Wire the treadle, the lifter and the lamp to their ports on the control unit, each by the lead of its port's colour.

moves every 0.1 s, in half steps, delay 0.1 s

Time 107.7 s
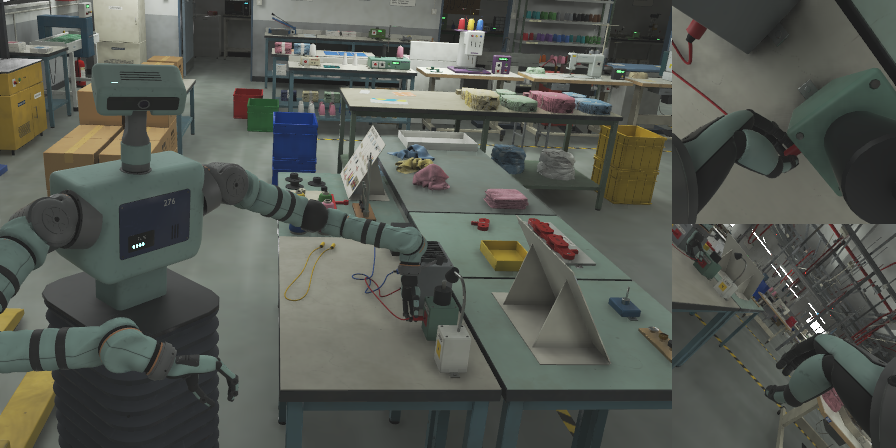C520 R459677505542591504589458516025t512521604i518559605m504558605e347649494 L567713660515557419520418446008t512470604i518449605m503450605e492657696

hold
L502496501t503484494i499512496m501505498
L504496502500500500500t505469483i498522490m501511495
L506496501t509457467i498532480m501517490
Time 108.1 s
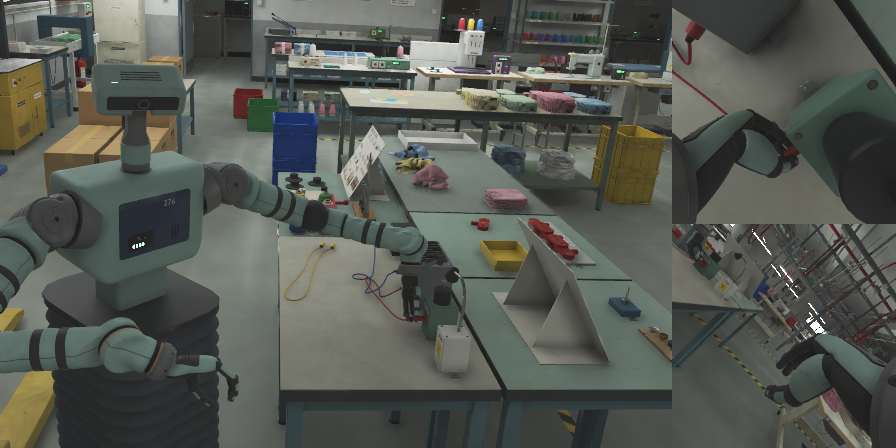C520 R459677505542591504589458516025t512521604i518559605m504558605e347649494 L567713660515557419520418446008t512470603i518449605m503450605e493657696

L507496499t509457466i498533479m501518490
L510494498499498502500t510457466
L512492499500496504500
L513492497
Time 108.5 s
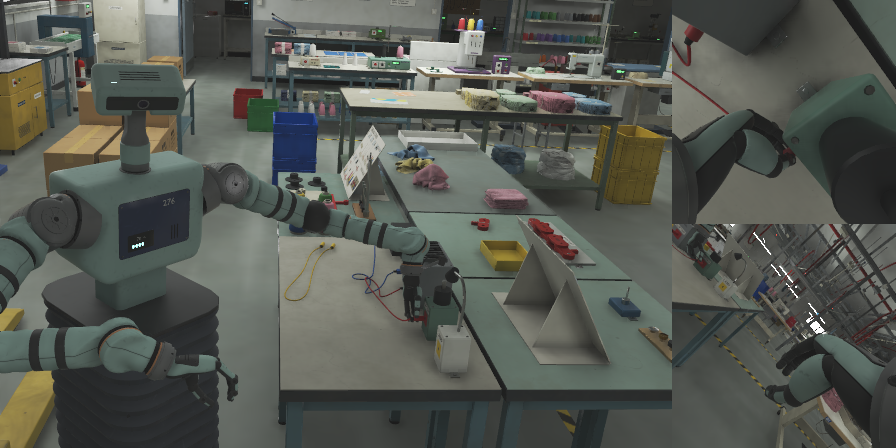C520 R459677505542591504589458516025t512521604i518559605m504558605e348649494 L568714661514557419522418446005t510467602i518449605m503449605e494657694

L513492496499498502500t511457466i498535478m502521489
L510492498
hold
Lt512458466i498537477m503522488
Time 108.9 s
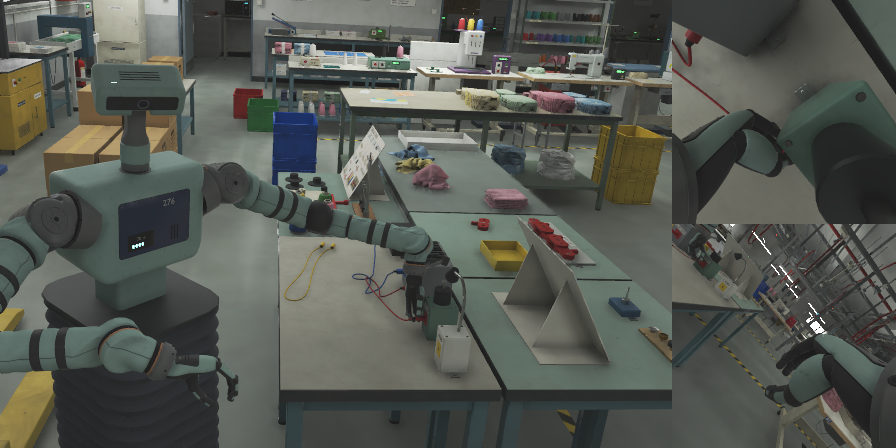C520 R459677505542591504589458516025t512521604i518559605m504558605e348649494 L570713661514557419524419447005t509466602i518448606m501448606e496656691

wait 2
L501496498499500497500
L496498500500502496500
L496498500500502496500
hold
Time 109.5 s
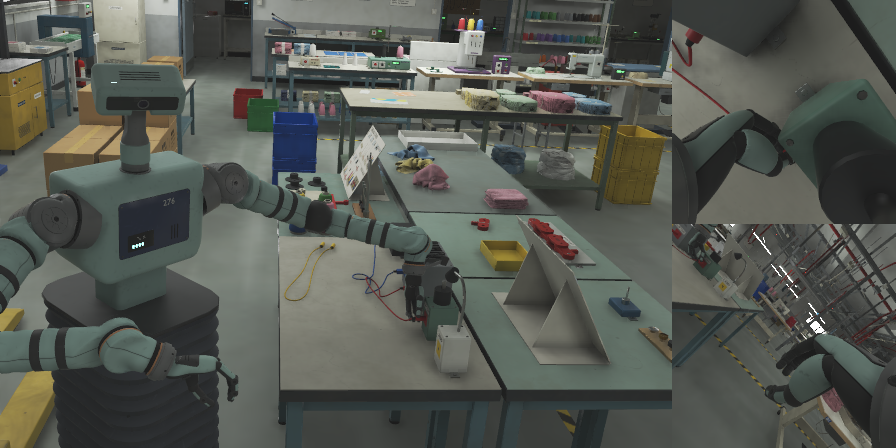C520 R459677505542591504589458516025t512521604i518559605m504558605e348649494 L569713661514557419523419446005t510466602i518448606m503449606e495656693

Lt511457465i497537476m502522488
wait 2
Lt510460470i497534479m502520489
Lt505477487i498520490m501510494
Lt502503500i499501498m501498498
L496496498t502513502i499493500m501493499
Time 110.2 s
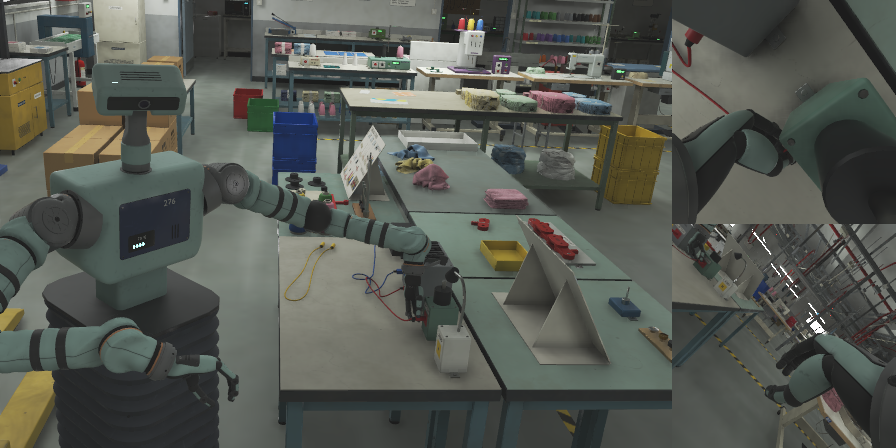C520 R459677505542591504589458516025t512521604i518559605m504558605e347649494 L569713661514557419522419446005t511467603i519449606m502449606e495656693

L498496499t502514502i497492500m501492500
Lt501514501i498493500
Lt500505501i499497500m500498500
Li501500500
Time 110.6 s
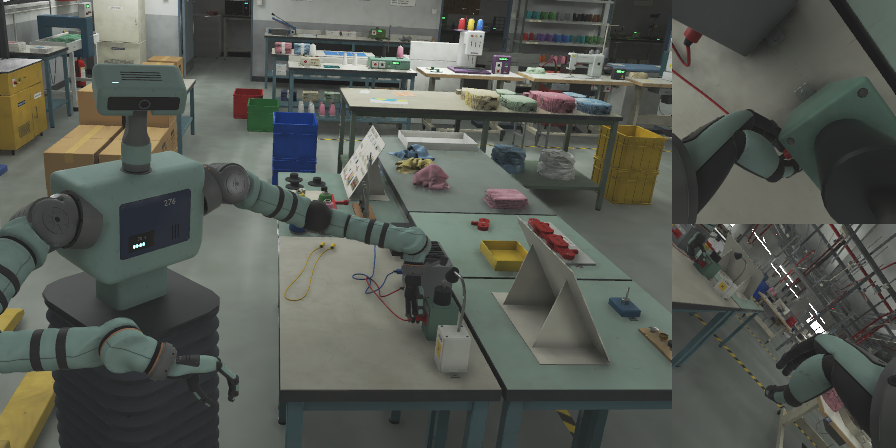C520 R459677505542591504589458516025t512521604i518559605m504558605e347649494 L569713660514557419522418446025t513479604i517442605m504441605e494656694

R497498501500502500500 L493488510t500498500i501501500
R498500499503506499500 L487476525m500501500
R498502499504510497500 L469462534499502497500
R499504497504514497500 L446444535500504496500
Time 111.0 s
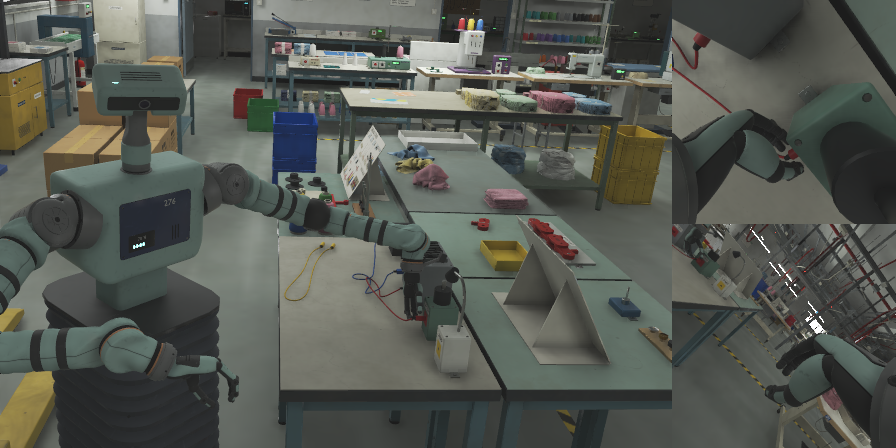C520 R460678504542590504589458514025t512521604i518559605m504558605e347650495 L568711663515557419522419446026t513480605i518441605m503441605e493655696

R497504496505518498500 L436440515501514489500
R498506495507520499500 L443452480500530478500e453488552
R501508494507524499500 L456466455500540469500e462510530
R502510492508528497500 L469478446502542465500e473520513
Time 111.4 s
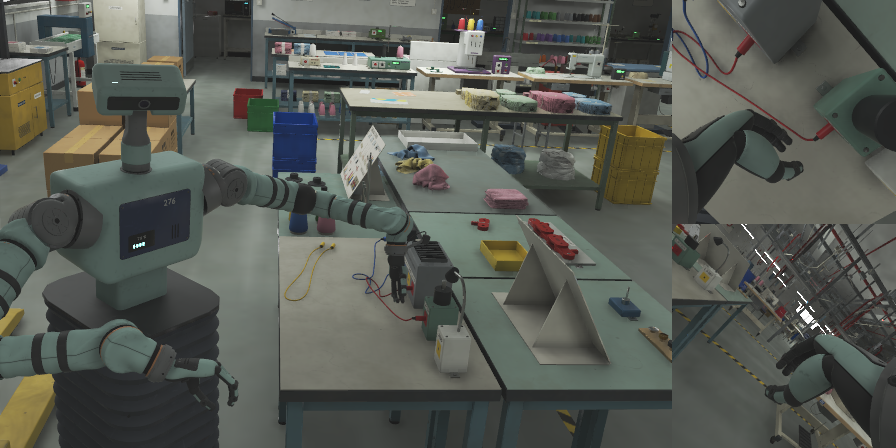C520 R460679504544590502590456501025t512521604i518559605m504558605e347655497 L556700665511557418507418444025t513480604i518441605m503442605e482650712

R502510492509528496500 L475482444502542465500e479524505
R501510494508528497500 L475484447501542467500e482528500
R501510494508528497500 L474486449501540467500
R501510494508528497500 L475482447500540464500
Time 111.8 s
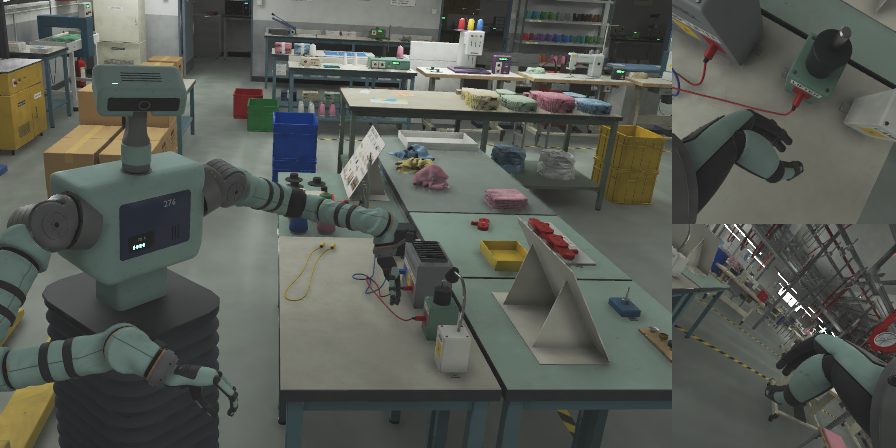C520 R461682502545589499587456479025t512521604i518559605m504558605e348666503 L550697653499558418467423446025t513480604i518441605m503442605e477655713

R501510494510530498500 L475484444502542465500
R501508494510530498500 L475484444501542467500
R502510492508528497500 L475484444501540467500
R502510492508528497500 L476484445502540465500
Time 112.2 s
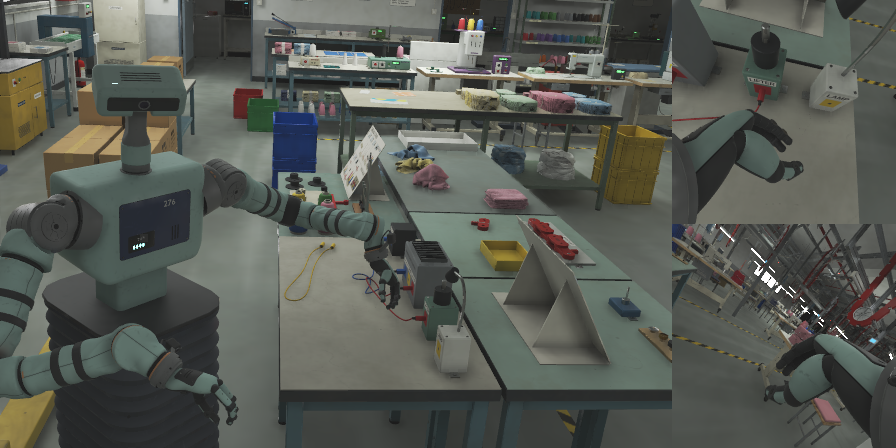C520 R461685500546589495579457457025t512521604i518559605m504558605e351676510 L545694641489561421433437461025t513480604i518441605m503442605e474660712

R501510494508528497500 L476482445502540465500e491530482
R500510496508528497500 L474482446501540467500e494530481
R501510494508528497500 L474484446502542465500
R501512494508528497500 L475484444502542465500
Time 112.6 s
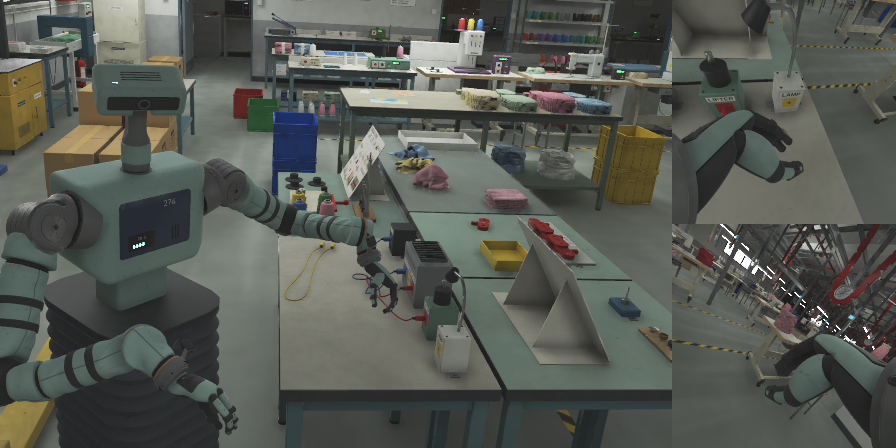C520 R462687498546588491567459438025t512521604i518559605m504558605e356684518 L539691629483566427410459484025t513480604i518441605m503442605e473666709

R503510495508528497500 L475482444501540467500
R502510492510530498500 L474484446501540467500
R502510492510530498500 L472482445502540465500
R501508494508528497500 L472482445502540465500
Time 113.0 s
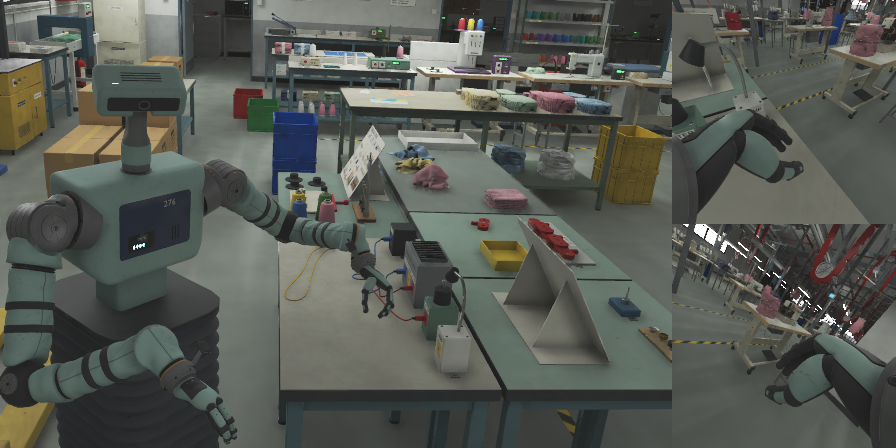C520 R463690496545588488550463422025t512521604i518559605m504558605e363690527 L534688616479573435402484514025t513480604i518441605m503442605e474670705

R501508494508528497500e529510531 L472482445501542467500
R501510494508528497500 L475484444501542467500
R503510495508528497500 L475484444502540465500e517510471
R503510495508528497500e535506524 L474482446502540465500e520508470
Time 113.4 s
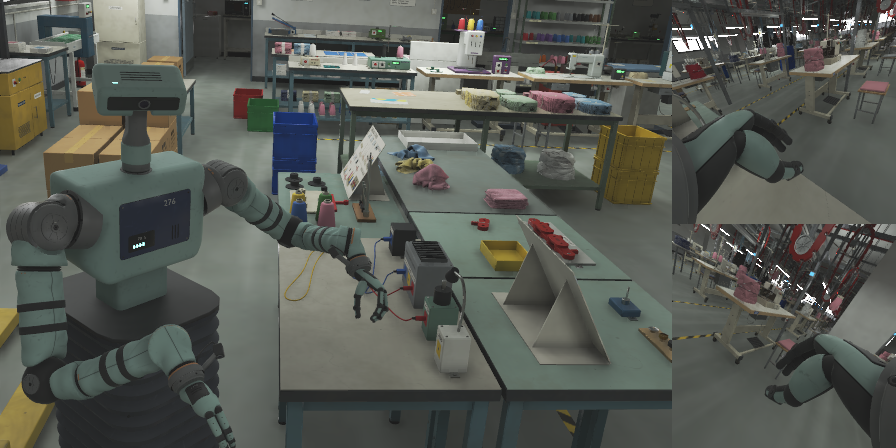C520 R464693495544588484531468410025t512521604i518559605m504558605e370693535 L529685604480580443411509544025t513480604i518441605m503442605e478671700

R501510494510528498500e530500511 L472482445502542465500e523502472
R502508492510528498500e528496503 L472484445502542465500
R502510492508528497500e527494500 L472484445501540467500
R501510494508528497500e527492500 L472482445501540467500
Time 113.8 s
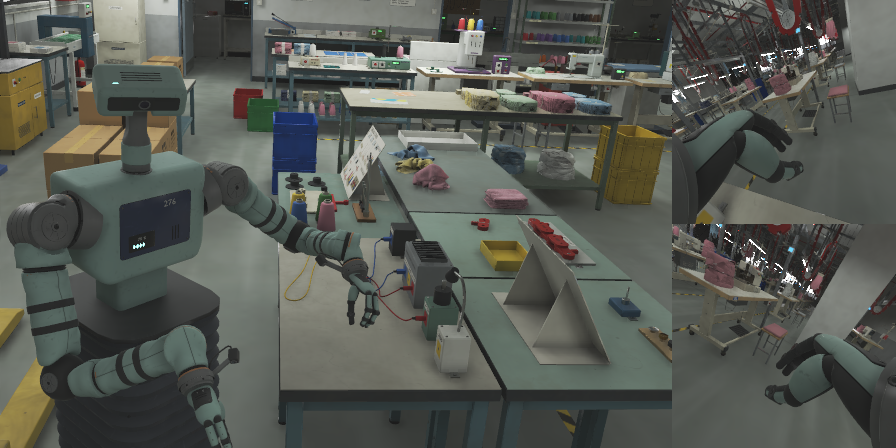C520 R465696493541589482511475404025t512521604i518559605m504558605e377693538 L523683592486586451434529570025t513480604i518441605m503442605e483672693

R501508494508526497500e528492498 L471482447502542465500
R501506494508524497500e527490496 L471484447502542465500
R501506494507522499500e524490497 L473484448503540468500
R500504496505518498500 L474484451502536470500
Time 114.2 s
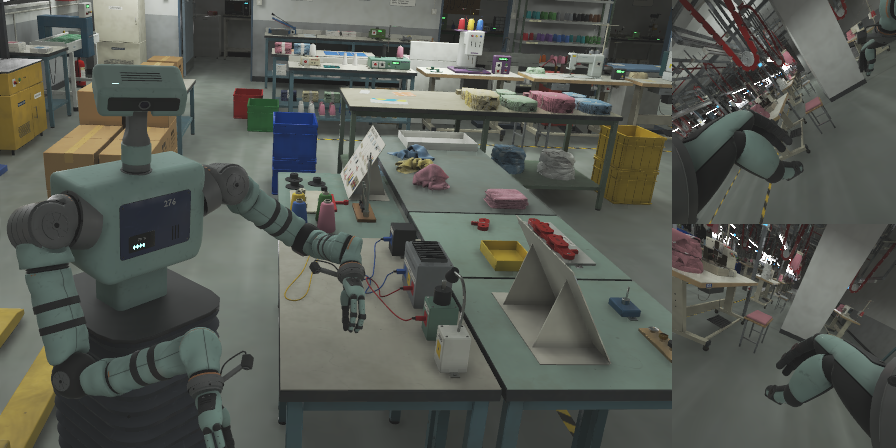C520 R465698492539590479490481402025t512521604i518559605m504558605e382691538 L518680580495589456469541586025t513480604i518441605m503442605e489671685

R499504497505514498500e514494498 L478486460502530474500
R499502497504510500500 L481488470501522480500
R498500499503506499500e508494493 L489492483499514488500
L494494495500506496500
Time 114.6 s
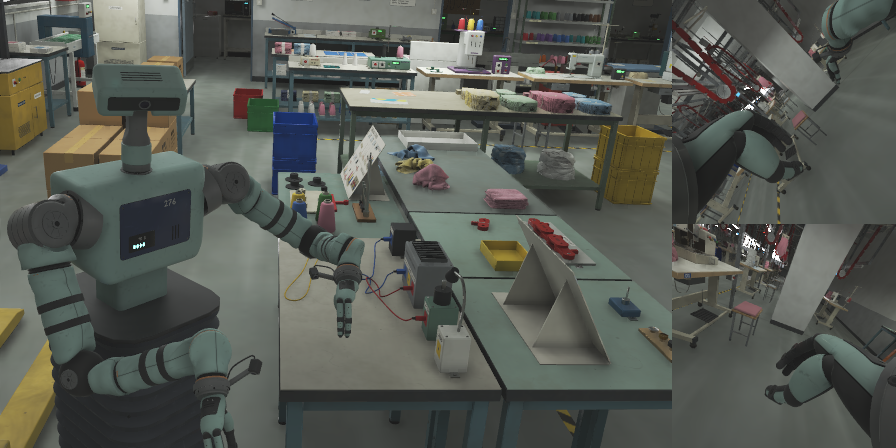C520 R466700491537590478479485403025t512521604i518559605m504558605e386690538 L514678570502591458498542591025t513480604i518441605m503442605e495669677

hold
hold
hold
hold
R496496498
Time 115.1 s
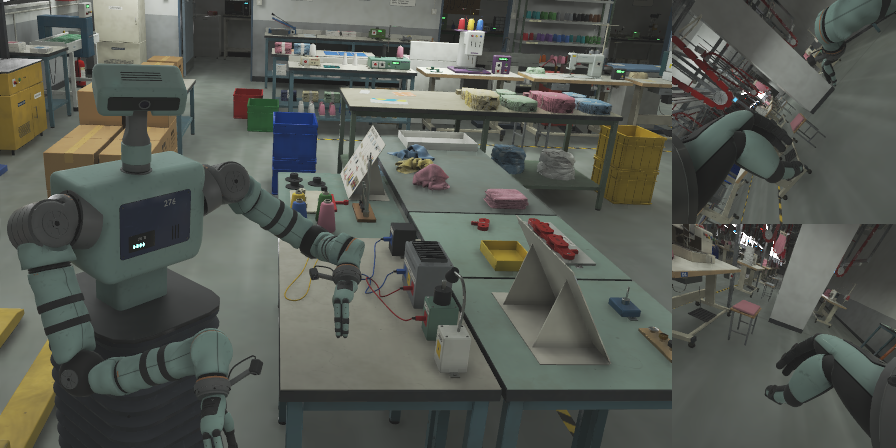C520 R466700491537590478478486404025t512521604i518559605m504558605e385690538 L514677570503591458501542591025t513480604i518441605m503442605e495668676

R496496495
hold
hold
hold
B500501503
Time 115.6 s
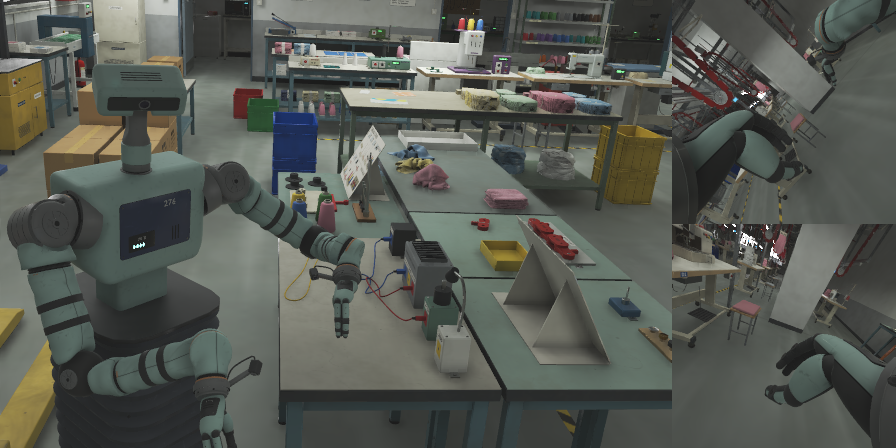C520 R466700490537590478478486404025t512521604i518559605m504558605e385690537 L514677570503591458501542591025t513480604i518441605m503442605e495668676

B500504508
B500508514
B500512521
B499516528
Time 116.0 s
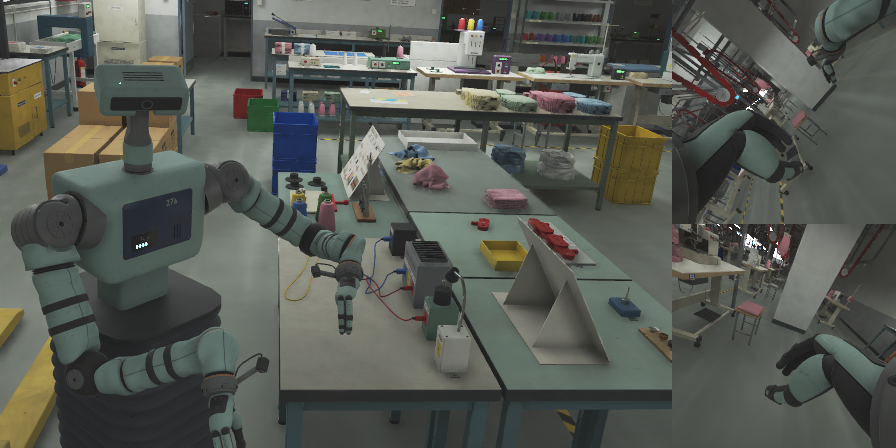C520 R471700494538590480481486403025t512521604i518559605m504558605e388690539 L516677575505591458498542591025t513480604i518441605m503442605e495668680

B499519535
R498496504 B499522541
B499525546
B499528551
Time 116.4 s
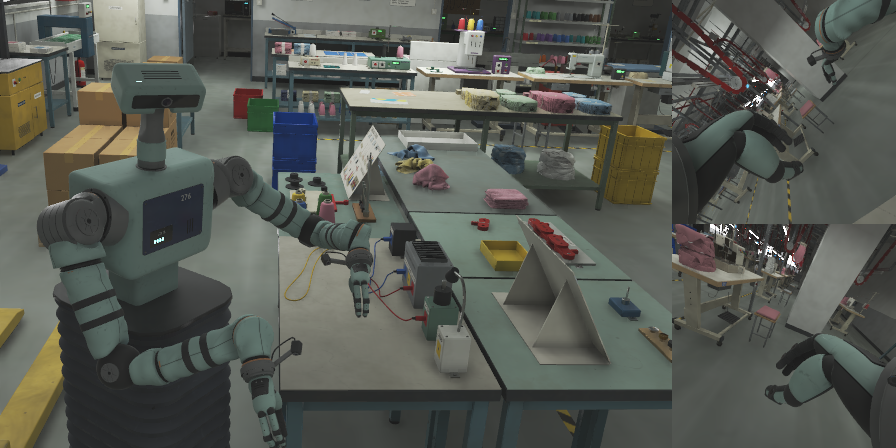C520 R490700511540590484492486401025t512521604i518559605m504558605e401690546 L526677597509591459488542590025t513480604i518441605m503442605e492668697

B499531556
L499498502 B498534562
B497536566
B497538570
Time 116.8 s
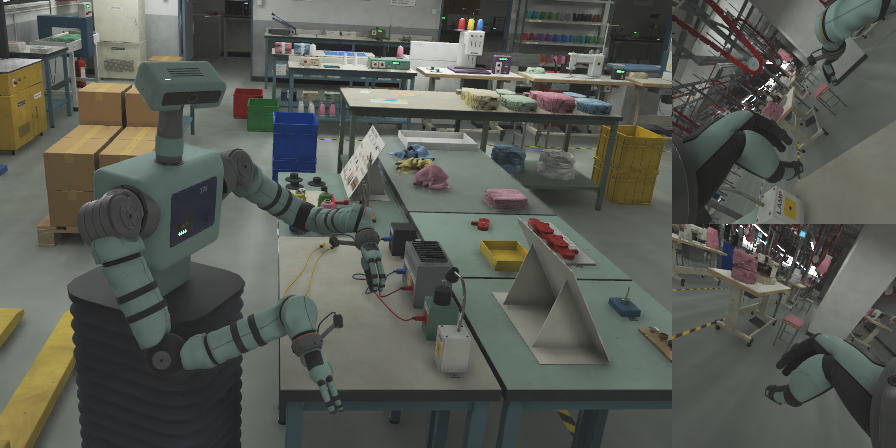C520 R516700543542590492510486402025t512521604i518559605m504558605e421690560 L536678634516591461472542586025t513480604i518441605m503442605e485668725

B497540573
B497541575
B497543578
B497544580
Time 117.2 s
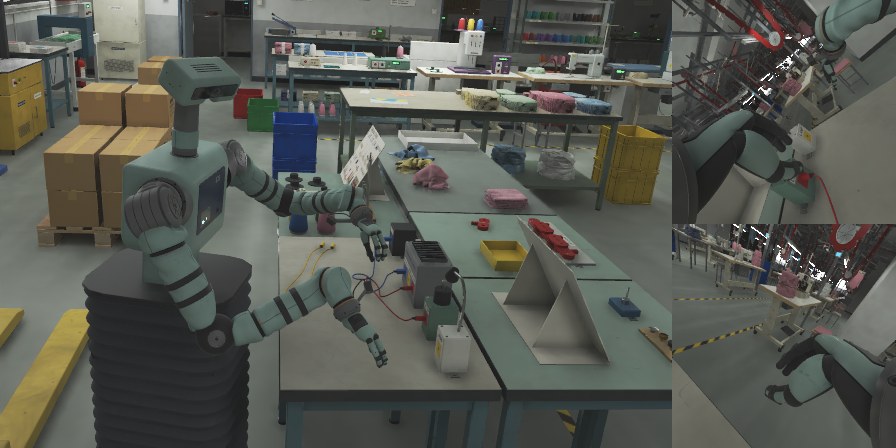C520 R539700589543590501532486406025t512521604i518559605m504558605e443690583 L538677682525591466453542577025t513480604i518441605m503442605e468668758

B497544581
L496496500 B496544582
B496545583
B496545582
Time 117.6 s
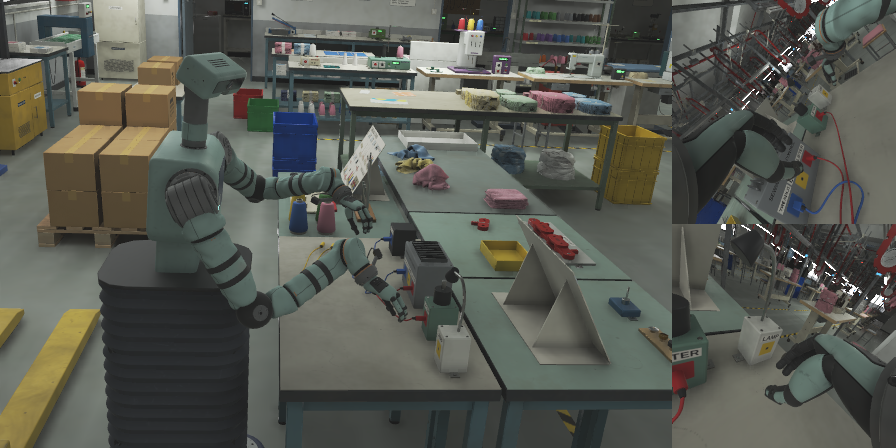C520 R553700644541590512555486418025t512521604i518559605m504558605e461690614 L528678734533591473435542563025t513480604i518441605m503442605e441668790

B496545581
B497544580
B497542578
B497541575
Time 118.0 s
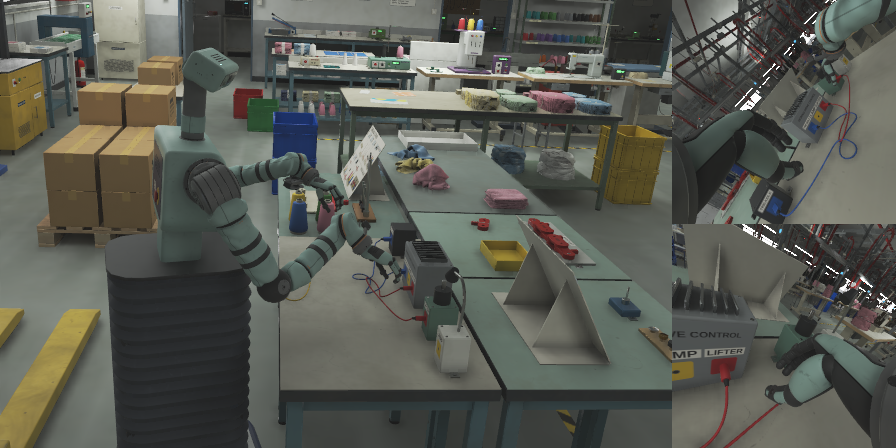C520 R551700701537590522574486434025t512521604i518559605m504558605e470690649 L505678781539591482421542545025t513480604i518441605m503442605e407668814

B497539573
B497537569
B498536565
B498533560
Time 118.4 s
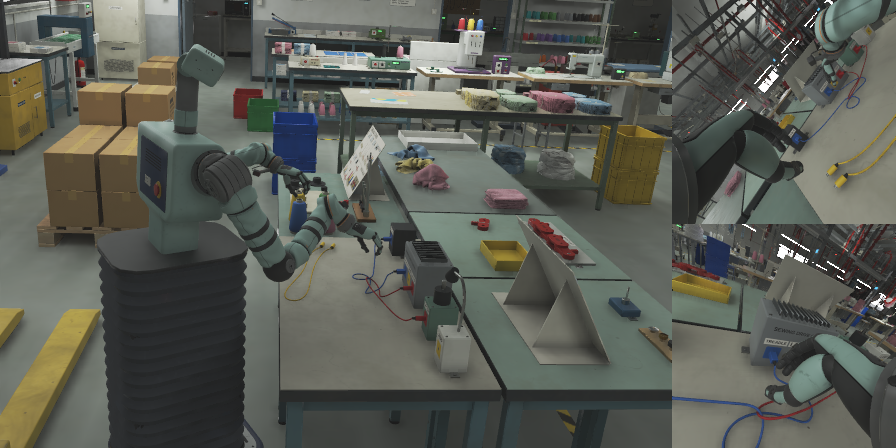C520 R538700748531590530587486452025t512521604i518559605m504558605e471690680 L475677816542591491413542526025t513480604i518441605m503442605e372668827

B498530556
B499528551
B499525545
B499521539
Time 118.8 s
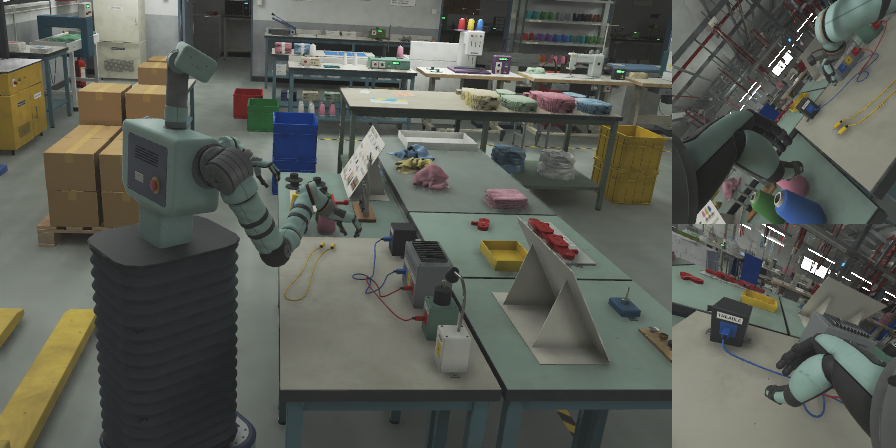C520 R522700782526590534593486467025t512521604i518559605m504558605e467690705 L448677839542591498410542511025t513480604i518441605m503442605e343668832

B499518533
B499515527
B500511520
B500507514
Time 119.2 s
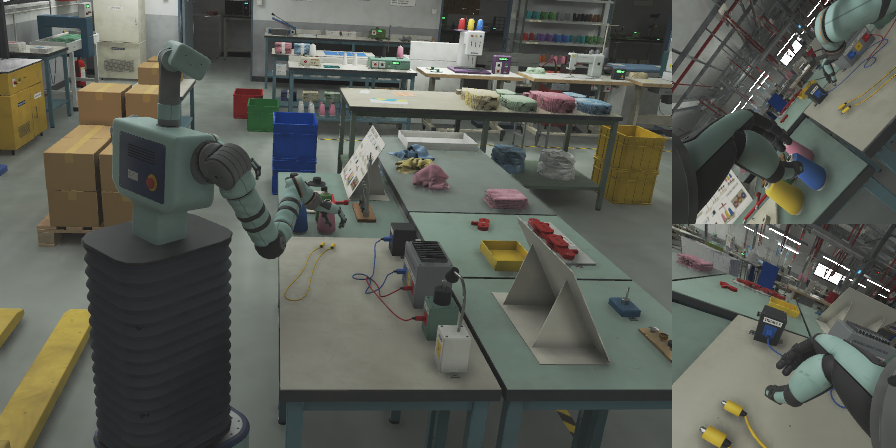C520 R510700800522590537596486476025t512521604i518559605m504558605e462690719 L431677849542591502409542502025t513480604i518441605m503442605e325668832

B500504507
hold
hold
hold
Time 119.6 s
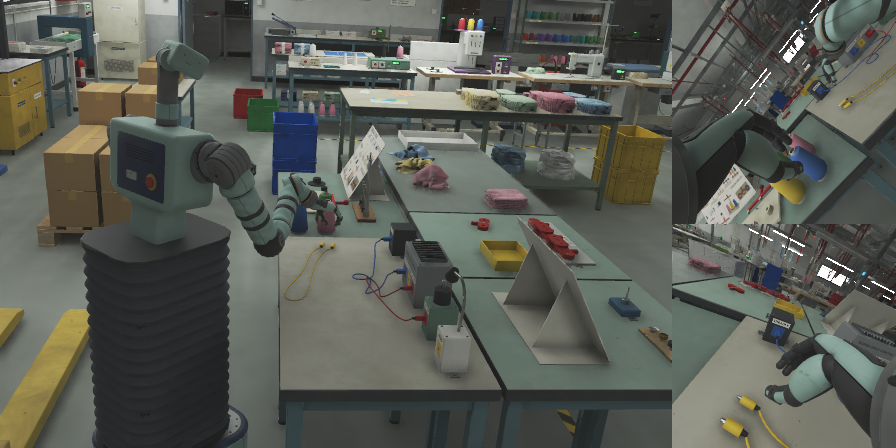C520 R507700804522590537597486478025t512521604i518559605m504558605e460690723 L428677851542591503409542501025t513480604i518441605m503442605e321668832

hold
hold
R502508501494500504500
R504522505488500510500e514488516
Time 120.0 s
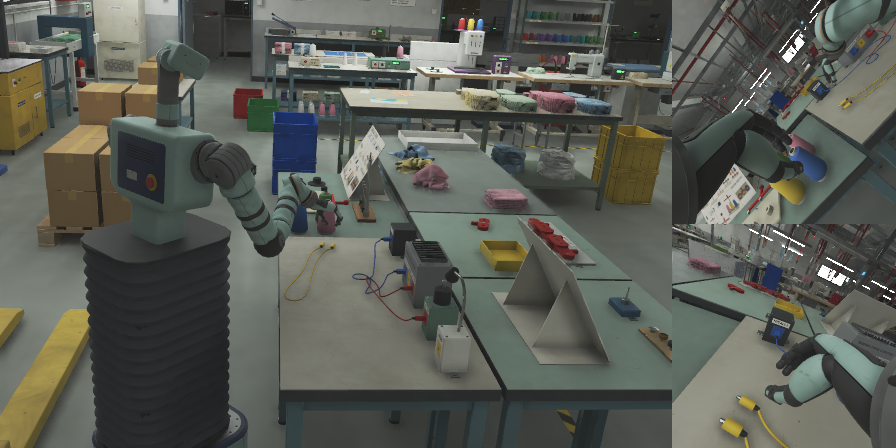C520 R507700803521591537597486478025t512521604i518559605m504558605e460690723 L428677851542591503409542501025t513480604i518441605m503442605e321668832

R509534509482500513500e521480524
R512542511477500515500e518476536
R512550513472502519500e512472547
R511554514472502519500
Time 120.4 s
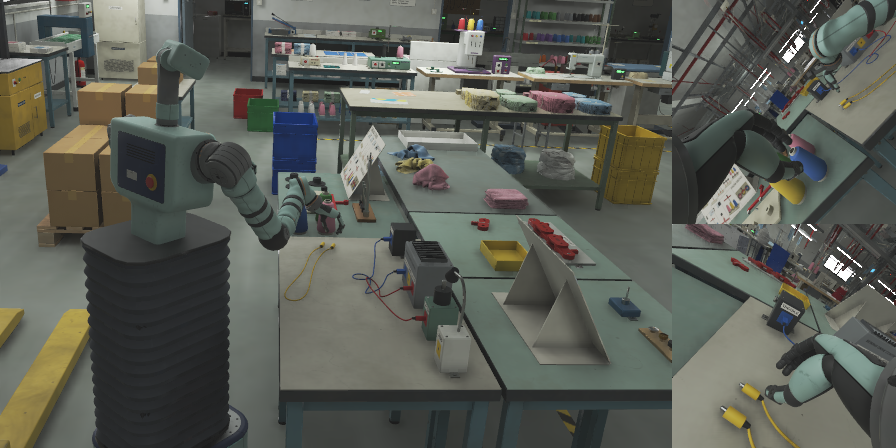C520 R509710806512597521598493480025t512521604i518559605m504558605e463686728 L428677851542591503409542501025t513480604i518441605m503442605e321668832

R508554511479500514500
R504552505487500509500
R503540499
R501526498499500502500
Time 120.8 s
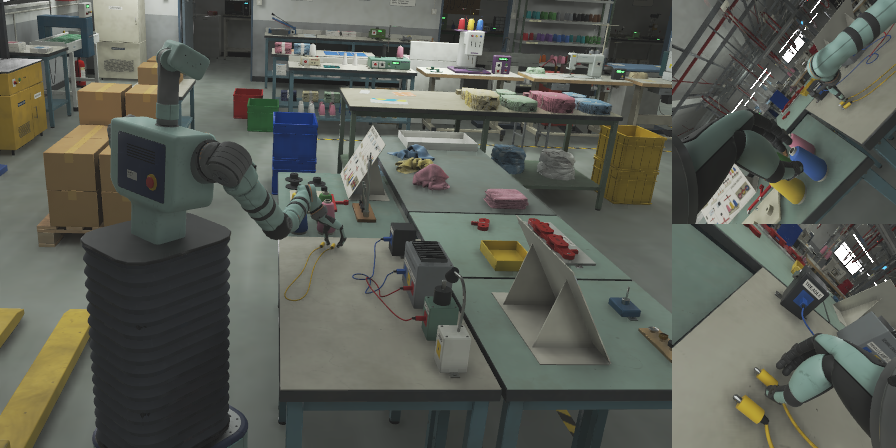C520 R510722808502600507598499479025t512521604i518559605m504558605e465681737 L428678851542591503409542501025t513480604i518441605m503442605e321668832

R499512497
hold
Rm500500501
Rt500499500
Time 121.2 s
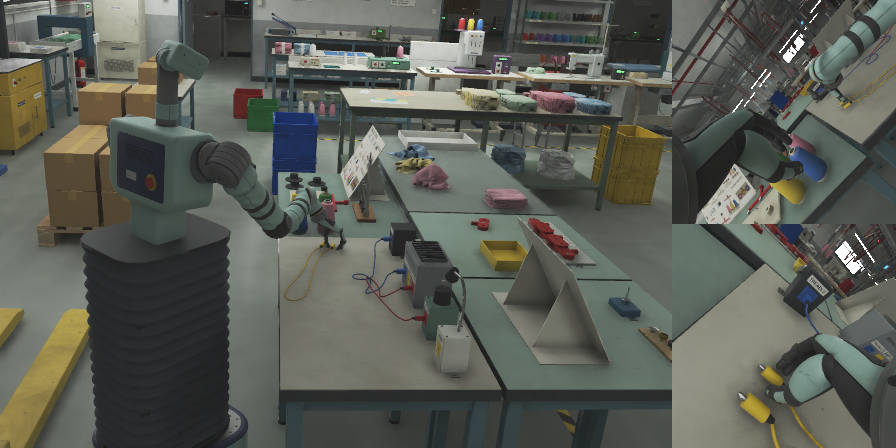C520 R510724808502600506598500479025t513521604i518559605m504558605e465680737 L427677851542591503409542501025t513480604i518441605m503442605e321668832

Rt500502500i500498500m500499501
R500506496t500508500i500493500m500493500
R498506495t500503500i500497500m500499500
Rt501508498i500497499m500498499
Rt501513496i500494498m500497499
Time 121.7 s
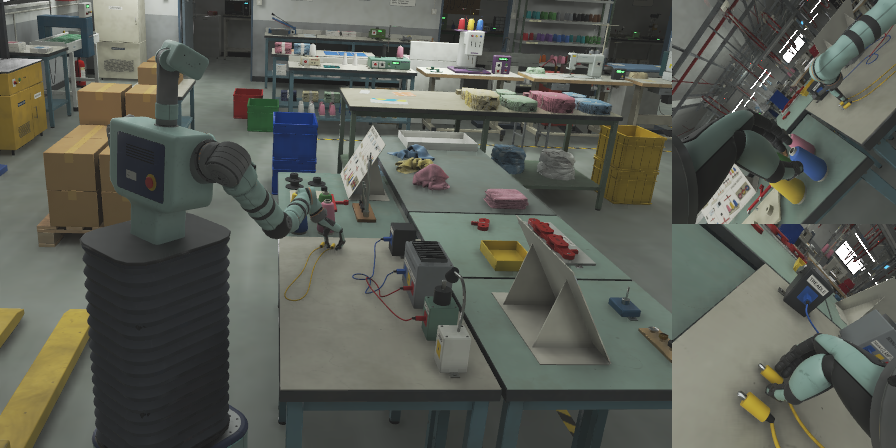C520 R510724808502600507598500480019t513523605i517554605m504555605e465680737 L427677851542591503409542501025t513480604i518441605m503442605e321668832

Rt501515496i500493498m500496499
Rm500496500
Rt501508498i500495499
R499500497i500494498
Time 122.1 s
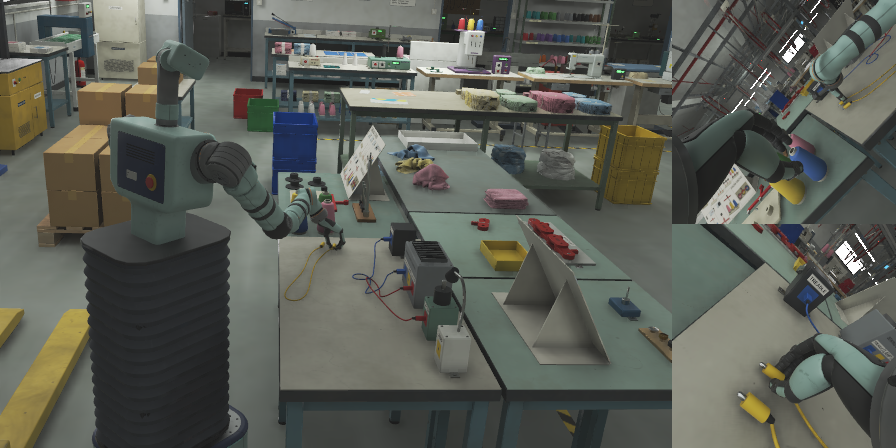C520 R510724807502600506598500479010t513530603i518552604m504552603e465680737 L428677851542591503409542501025t513480604i518441605m503442605e321668832

R500484496m500498500
R499464493i499493498
R504438479502506501500t501504499i499496499m500499500
R510422463504516502500t501505499i499495499e495506493
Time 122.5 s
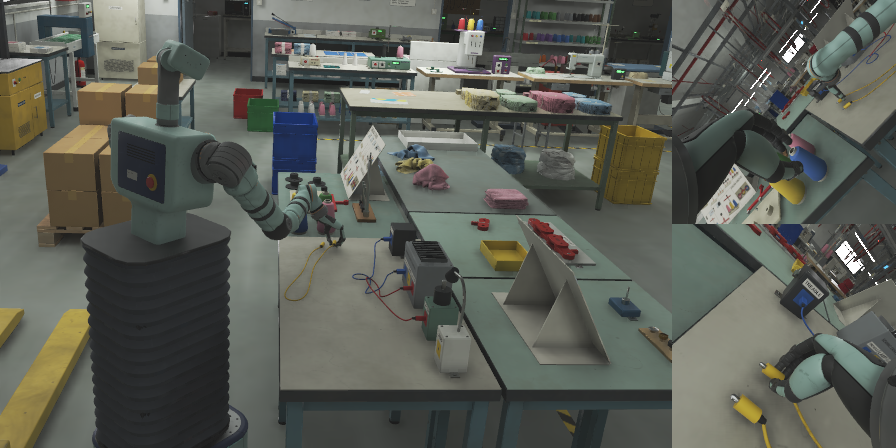C520 R511719807501600507598500479009t513530603i518552604m504552604e464681737 L428678851542591503409542501025t513480604i518441605m503442605e321668832

R518426435504526505500t501507498m500498500e490512488
R526436410506536505500t501508497i500493498e480516487
R530442401506542505500t501509497m500498499e477514493
R531446399506542505500t501510497i500492498m500497499
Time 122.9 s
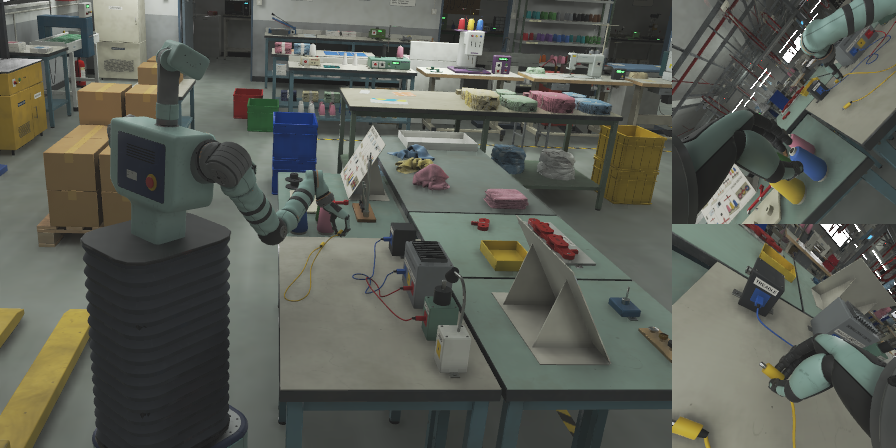C520 R515704791500599512591505458009t513530603i518552605m504551605e461684734 L428677851542591503409542501025t513480604i518441605m503442605e321668832

R530448396506542505500
R531450395505542507500e492496512
R530462392505544507500i499492497m500497499e504496505
R531480390506546505500e507498499
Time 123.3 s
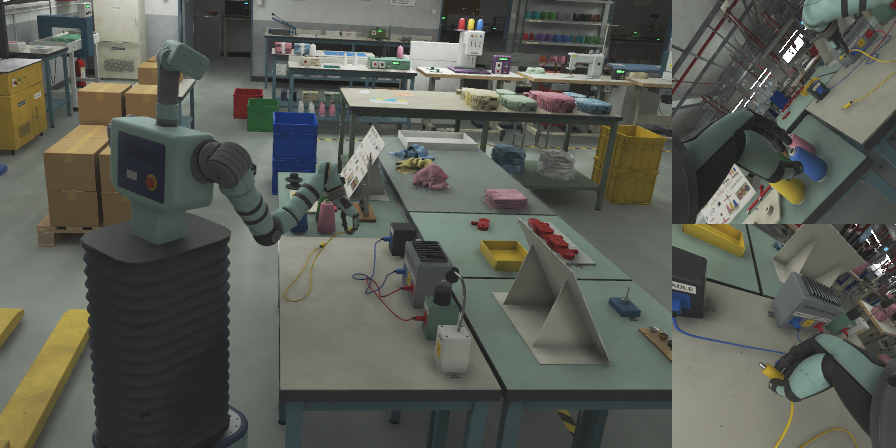C520 R523694769499598518573513433009t513530604i518551605m503551604e457685735 L428677851542591503409542501025t513480604i518441605m503442605e321668832

R532502388505546507500e507500495
R532520388505546507500e511504488
R532530388506546505500e515506479
R531532390506544505500e521504472
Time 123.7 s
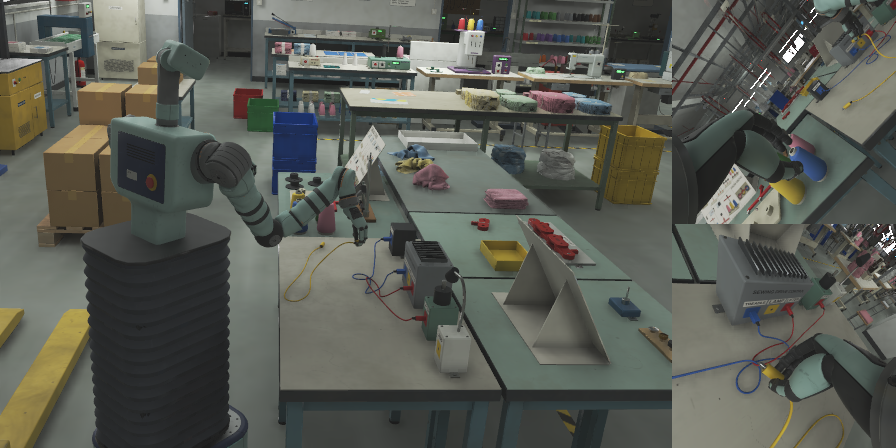C520 R530696746500597523545521413009t513530604i517551605m503551604e459686733 L428678851542591503409542501025t513480604i518441605m503442605e321668832

R532534393506544505500e530502468
R536538399506542505500e534502464
R544550426504530505500e539500455
R550558454503518504500e540498448
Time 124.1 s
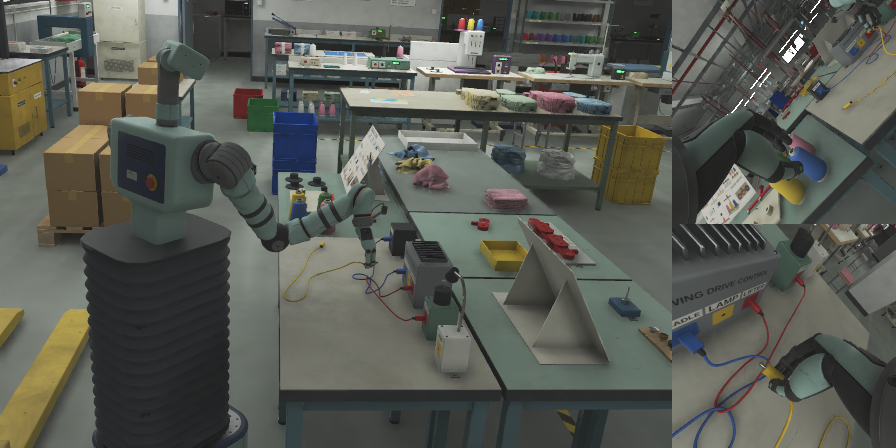C520 R538705724504596528514527405009t513530604i517551605m503551604e464687726 L428677851542591503409542501025t513480604i518441605m503442605e321668832

R545546478500510500500
R537526494
R520510501
R505500503
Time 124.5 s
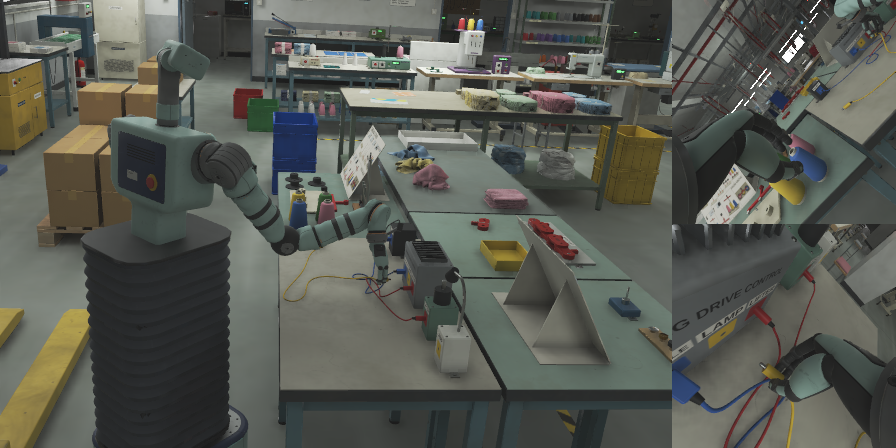C520 R548714720504596528508527404009t513530604i517551605m503551604e472685718 L428677851542591503409542501025t513480604i518441605m503442605e321668832

Rt501509497i500493498
Rt501507498i500494498m500498499
hold
hold
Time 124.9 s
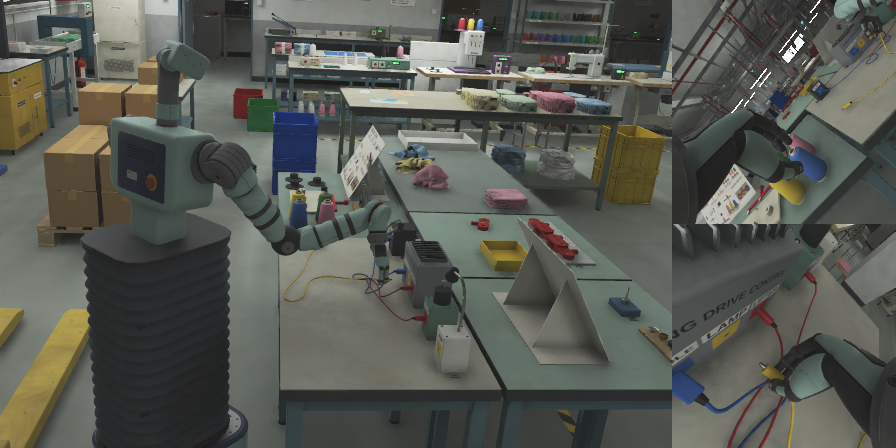C520 R548714720505596528508527404009t513530604i518551605m503551604e473685717 L428677851542591503409542501025t513480604i518441605m503442605e321668832

hold
hold
R496496500
hold
hold
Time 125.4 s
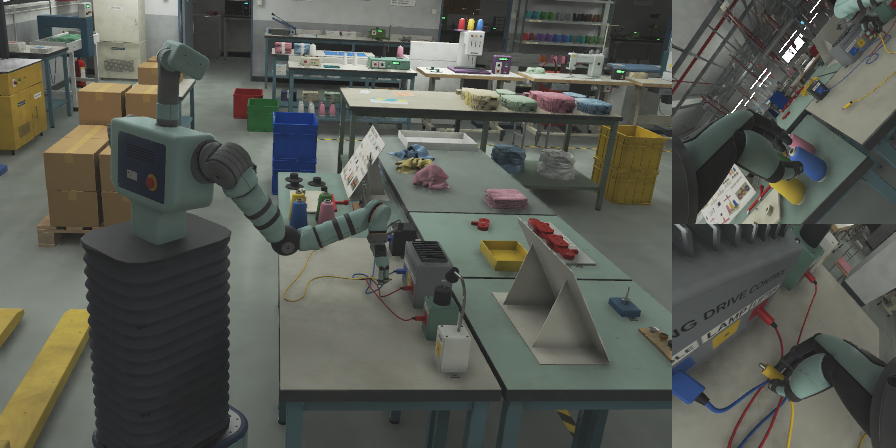C520 R548714720505596528508527404009t513529604i518551605m503551604e473685718 L428677851542591503409542501025t513480604i518441605m503442605e321668832

hold
R513496500501504503500
R530496502500506504500
R540496505500508504500
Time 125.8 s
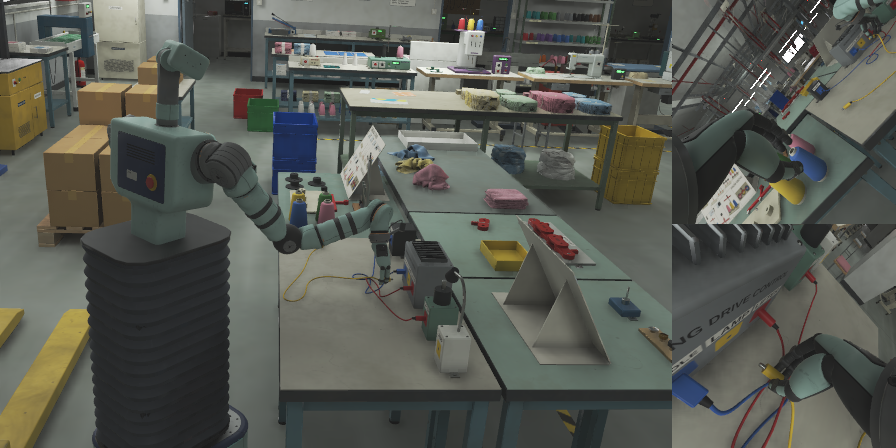C520 R550714721504596528506528404009t513529604i518551605m503551604e474684718 L428677851542591503409542501025t513480604i518441605m503442605e321668832

R542496506500510504500t501509497i499493498
R535494502501508503500t501511497i499492498
R526494502499506502500t502511496m501497499
R513494500i500492497
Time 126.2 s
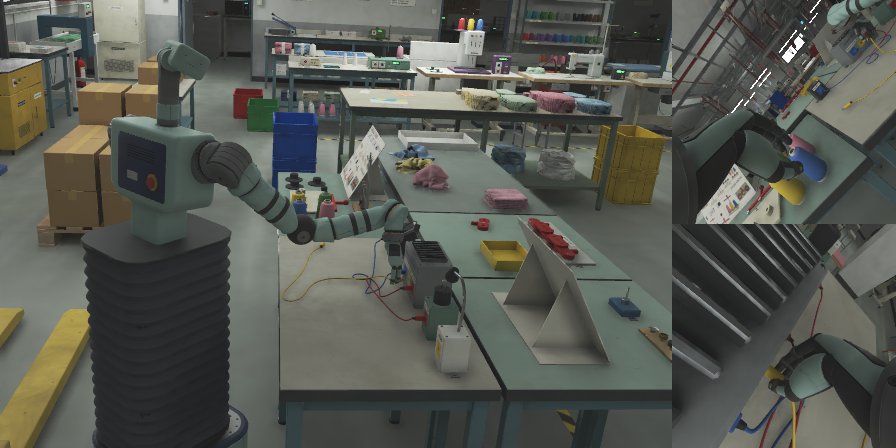C520 R559714722502596527499527404009t513530604i517551605m503551604e484676719 L428677851542591503409542501025t513480604i518441605m503442605e321668832

Ri500491497
Rt501507498i500494498m500498500
hold
hold
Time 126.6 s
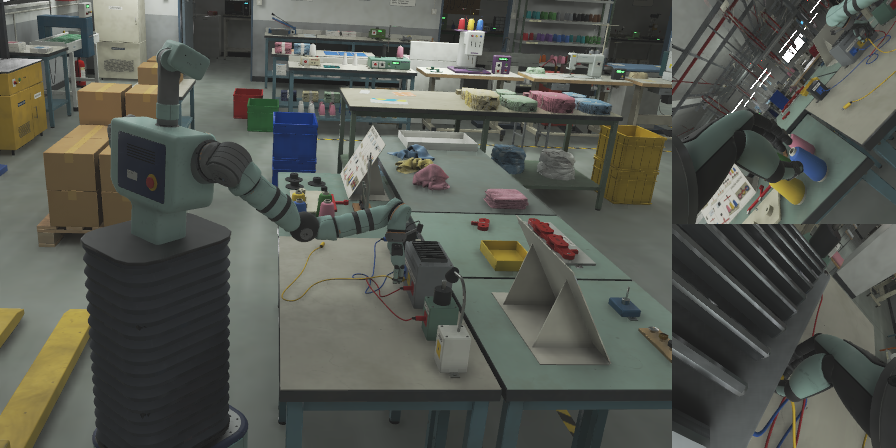C520 R560713722502596527498527404009t513529604i518551605m504551605e486674719 L428677851542591503409542501025t513480604i518441605m503442605e321668832

R501498498
R504498497502500501500
R505496498
R504496500
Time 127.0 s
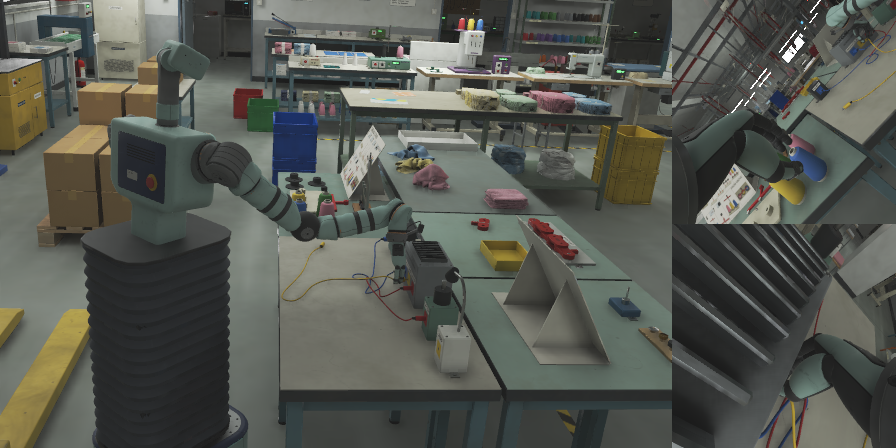C520 R561713722502596527498527404009t513529604i518551605m504550605e487673718 L428677851542591503409542501025t513480604i518441605m503442605e321668832

R503496499
R503496499
R503496499
R503496499
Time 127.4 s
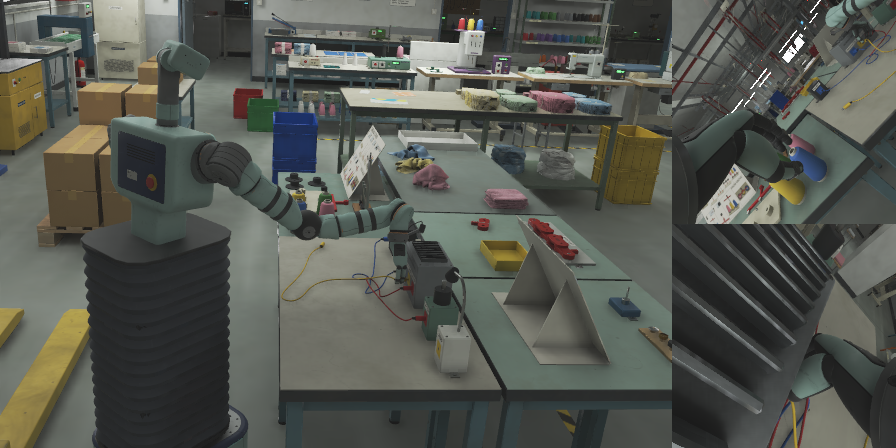C520 R562713722502596527498528404009t513529604i517551605m504550605e488672718 L428677851542591503409542501025t513480604i518441605m503442605e321668832

R503498499
Rt502510497i500493498m500497499
R500496500t502511496i500492497m500497498
Rt502512496
